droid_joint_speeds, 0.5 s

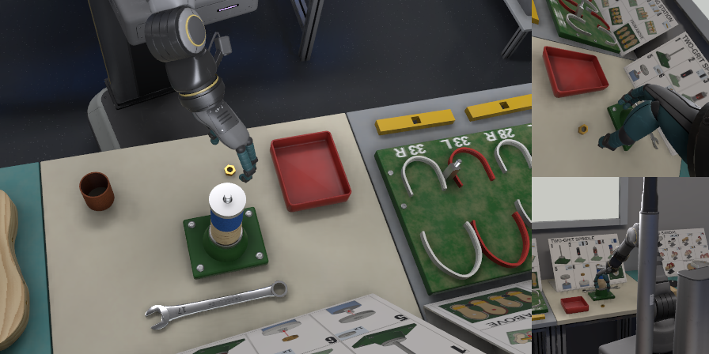R joints 7 23 -8 101 43 30 -63, 555 -52 90, 0 -1 -100, 96 29 -1, 65, tips 13 1 105, 17 78 106, 3 78 105. Torso joints 522. Camera 941 -248 824, -39 27 -88, 43 90 9

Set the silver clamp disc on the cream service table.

[-0.22, 0.09, -0.30, -0.69, -0.47, 0.44, 0.90, 0.21, 0.000, -0.005, 0.000, 0.000, -0.002, 0.000, 0.000, -0.004, -0.001, 0.000]
